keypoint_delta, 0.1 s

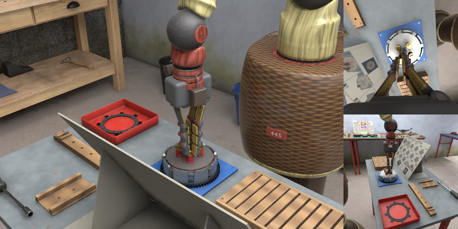R 23 525 788, 0 100 0, 85 0 52, 6. Camera 620, -2 49 87, 100 3 0

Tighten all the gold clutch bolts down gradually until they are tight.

R500500500502501513497501488
